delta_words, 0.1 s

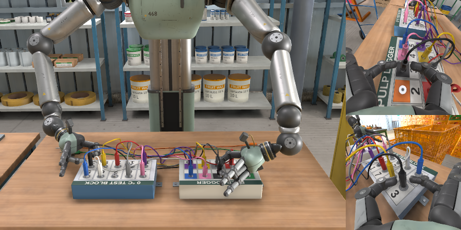R -291 584 1040, 71 23 -66, -68 -1 -73, 24, tips 0 -22 128, 23 103 129, 0 20 131, -23 102 130. L 136 590 968, -91 41 5, 2 -7 100, 26, tips 0 23 129, 23 -103 129, 0 -20 131, -23 -97 134. Base. Camera 671, -1 38 92, 100 2 0

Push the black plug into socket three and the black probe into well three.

R left 5 up 11 away 6 tipaway 0 open 1t500499500i500501499m500500500r500500500 L right 11 up 9 away 4 tipaway 0 open 5t500505501i500500500m500500500r500496496 B500500500
